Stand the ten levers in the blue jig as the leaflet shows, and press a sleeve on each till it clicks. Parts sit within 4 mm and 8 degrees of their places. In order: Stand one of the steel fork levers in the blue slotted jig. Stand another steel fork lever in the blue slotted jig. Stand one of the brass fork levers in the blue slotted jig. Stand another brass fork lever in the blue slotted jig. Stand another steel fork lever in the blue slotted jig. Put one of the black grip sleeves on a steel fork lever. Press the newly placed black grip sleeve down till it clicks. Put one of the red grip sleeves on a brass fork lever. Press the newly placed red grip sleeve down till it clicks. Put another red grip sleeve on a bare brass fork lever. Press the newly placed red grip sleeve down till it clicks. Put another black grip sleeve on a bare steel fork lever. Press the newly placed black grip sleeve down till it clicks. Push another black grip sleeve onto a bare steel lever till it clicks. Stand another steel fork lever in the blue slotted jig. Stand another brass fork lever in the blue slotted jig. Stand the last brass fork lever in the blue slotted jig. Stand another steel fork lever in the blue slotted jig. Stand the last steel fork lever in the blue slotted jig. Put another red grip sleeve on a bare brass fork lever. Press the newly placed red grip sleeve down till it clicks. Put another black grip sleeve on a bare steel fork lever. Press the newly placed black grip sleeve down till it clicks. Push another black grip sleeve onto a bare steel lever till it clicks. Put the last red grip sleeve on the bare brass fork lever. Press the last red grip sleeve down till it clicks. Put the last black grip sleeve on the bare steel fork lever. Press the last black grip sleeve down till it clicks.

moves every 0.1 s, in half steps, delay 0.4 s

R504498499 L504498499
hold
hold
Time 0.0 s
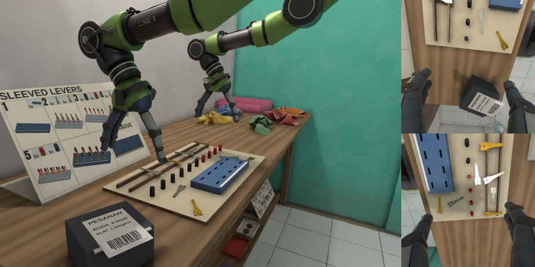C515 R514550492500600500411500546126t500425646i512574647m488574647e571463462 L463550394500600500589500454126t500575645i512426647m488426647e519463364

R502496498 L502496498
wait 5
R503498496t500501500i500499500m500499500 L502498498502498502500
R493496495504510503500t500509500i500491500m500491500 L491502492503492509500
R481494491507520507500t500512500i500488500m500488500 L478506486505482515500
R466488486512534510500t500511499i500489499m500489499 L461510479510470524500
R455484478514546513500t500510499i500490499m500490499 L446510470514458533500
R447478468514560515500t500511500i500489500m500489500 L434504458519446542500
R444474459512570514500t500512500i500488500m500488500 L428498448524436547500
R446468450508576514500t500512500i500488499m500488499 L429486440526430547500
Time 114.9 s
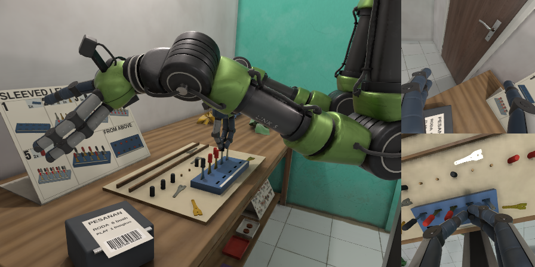C515 R517566462500600500559500581000t500492646i512509646m488511647e610533460 L440526357416550481462468587126t500575645i512426647m488426647e575532363

R502498500t500503499i500499500m500496499
R502496500t500501500i500499500m500499500
Rt500498500i500502500m500502500
R502494500t500497500i500503500m500503500
R502492500502498500500t500496500i500504500m500504500
R502490500502494500500t500491500i500509500m500508500
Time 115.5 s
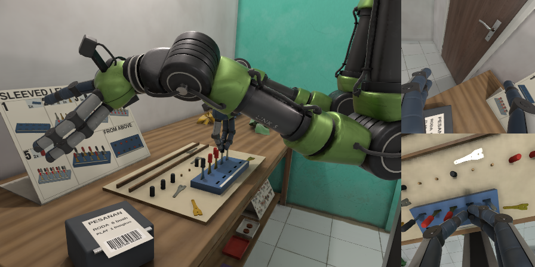C515 R517567461500600500559500581001t500492646i512509646m488511647e610533460 L440526357416550481462468587126t500575645i512426647m488426647e575532363

R505484507500488500500i500508500m500507499
R510480514500484500500i500505500m500502499
R515482521500482500500
R518488526500482500500
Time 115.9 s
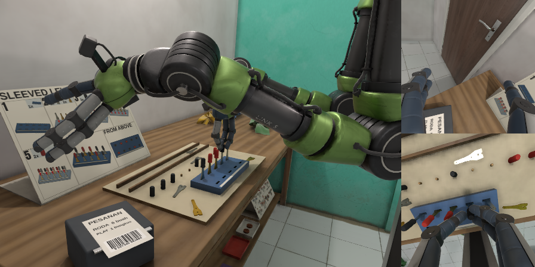C515 R517566462500600500559500581007t500489646i512511647m488514647e610533460 L440526357416550481462468587126t500575645i512426647m488426647e575532363

R516498521500486500500
R512506514
R507514507
R504520503
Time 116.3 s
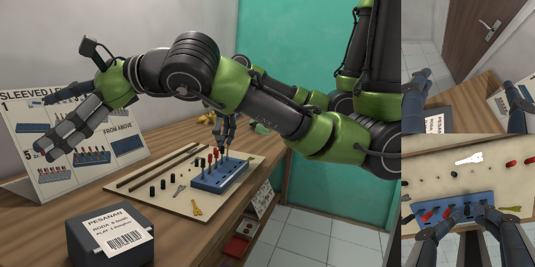C515 R518564463500600500553500585020t500481646i512518647m488519647e609532461 L440526357416550481462468587126t500575645i512426647m488426647e575532363

R504526503t500499500
R504532503
hold
R506528503t500497502
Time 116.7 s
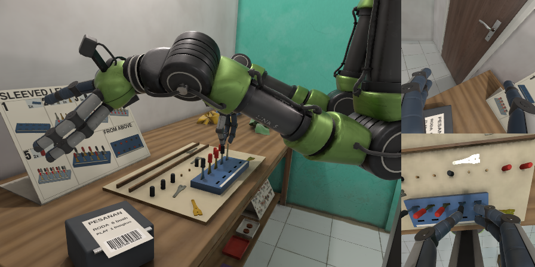C515 R520564466500600500547500588020t500482646i512518647m488518646e609532461 L440526357416550481462468587126t500575645i512426647m488426647e575532363

Rt500495503
hold
Rt500494504
Rt500494504
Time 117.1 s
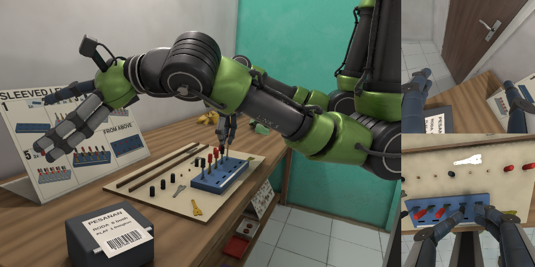C515 R520565466498600499547502588017t500484643i512518647m488518646e609532461 L440526357416550481462468586126t500575645i512426647m488426647e575532363

R508514503t500493504
R508494503t500493504
R504476503t500493504
R500464502503502496500
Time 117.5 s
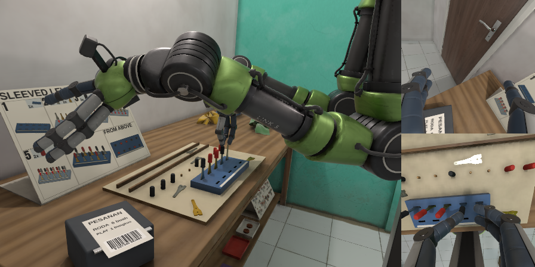C515 R520565466498600499547502588018t500484643i512518647m488518646e609532461 L440526357416550481462468586126t500575645i512426647m488426647e575532363

R494460501t500499501
R490470498t500503498
R476488498500504500500t500505498
R453506500500508500500
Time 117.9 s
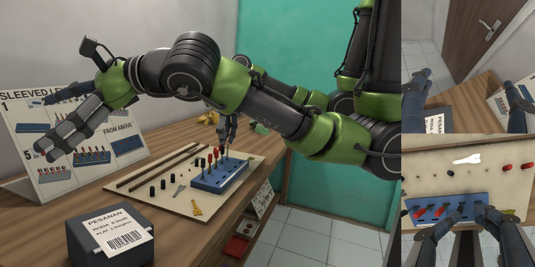C515 R520564466500600499547501588023t500478647i512518647m488518646e609533461 L440526357416550481462468587126t500575645i512426647m488426647e574532363

R425526501500512500500t500502499
R394542501500518500500
R394548501500518502500
R421540500502514502500
